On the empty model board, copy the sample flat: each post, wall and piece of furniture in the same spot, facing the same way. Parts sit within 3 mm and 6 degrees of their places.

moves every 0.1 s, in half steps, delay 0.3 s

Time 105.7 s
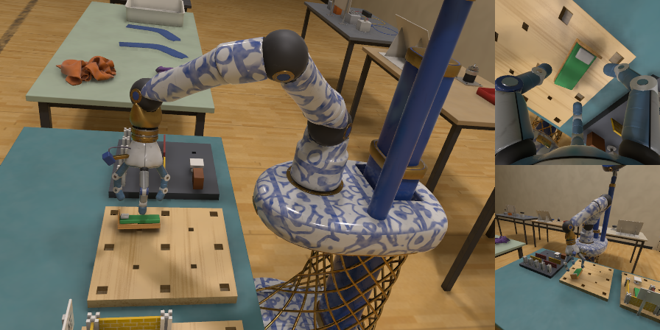C531 R455654452502597474474525593087t500449647i545526646m456526646e520554444

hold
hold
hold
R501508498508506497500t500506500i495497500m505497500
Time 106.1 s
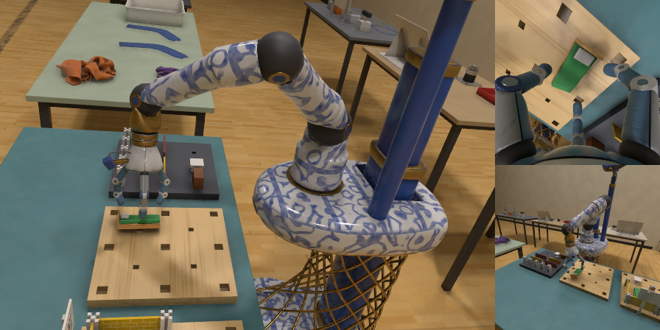C531 R455656452502597474474525593087t500449647i545526646m456526646e519555444

R501516494517510497500t500511500i490494500m510494500
R502524492514506498500t500512500i489494500m511494500e505528469
R502528490505502498500t500511500i490494500m510494500
R501526494t500503500i497498500m503498500
R501520494t500505499i494497499m506497499
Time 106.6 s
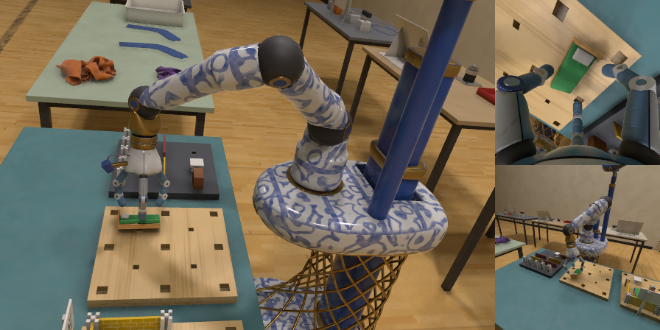C531 R455659451502598481478519596073t500456647i539522646m462522646e521559439

R502514496t500508498i491495498m508495498
Rt500507498i493496498m507496498
R501506503t500508498
Rt500509498i497496499
